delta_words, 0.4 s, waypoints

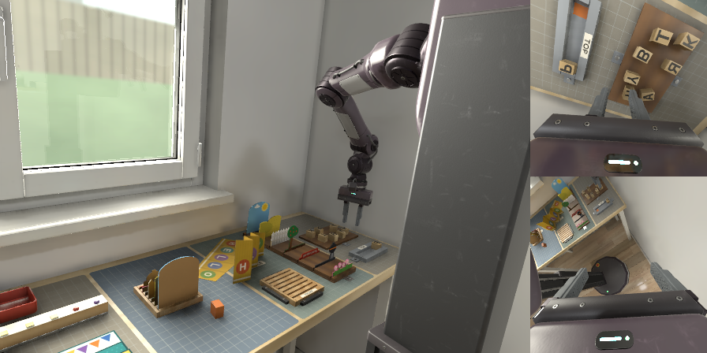R 741 16 653, -32 84 43, 93 19 32, 110. L 348 414 1192, 0 100 -1, -87 0 49, 36. Base. Camera 486, 2 23 97, 100 -9 0

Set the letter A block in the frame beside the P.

R right 0 L left 50 down 13 away 51 ccw 10 B500500500
